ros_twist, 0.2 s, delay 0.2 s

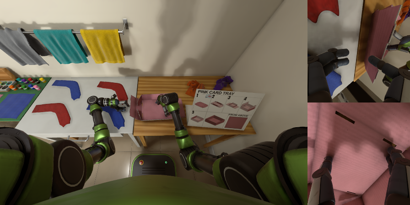R 524 -66 16, 0 -1 -100, -82 -58 0, 126, tips 0 -75 146, 12 75 146, -12 75 146. L 510 213 51, 4 -74 -67, 4 -67 74, 41, tips 0 29 129, 12 -28 131, -12 -28 131. Base. Head 0 57. Camera 100 1 770, 54 0 -84, 0 -100 0

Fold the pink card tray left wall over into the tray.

right_twist: {linear: {x: 0.000, y: 0.000, z: 0.000}, angular: {x: 0.00, y: 0.00, z: 0.00}}
right_gripper: {position: 0.126}
right_thumb: {thumb_x: 0.000, thumb_y: 0.000, thumb_z: 0.000}
right_index: {index_x: 0.000, index_y: 0.000, index_z: 0.000}
right_middle: {middle_x: 0.000, middle_y: 0.000, middle_z: 0.000}
left_twist: {linear: {x: 0.009, y: -0.087, z: 0.056}, angular: {x: -0.03, y: 0.00, z: 0.00}}
left_gripper: {position: 0.041}
left_thumb: {thumb_x: 0.000, thumb_y: 0.000, thumb_z: 0.000}
left_index: {index_x: 0.000, index_y: 0.000, index_z: 0.000}
left_middle: {middle_x: 0.000, middle_y: 0.000, middle_z: 0.000}
cmd_vel: {linear: {x: 0.000, y: 0.000}, angular: {z: 0.00}}
head: {pan: 0.00, tilt: 0.00}
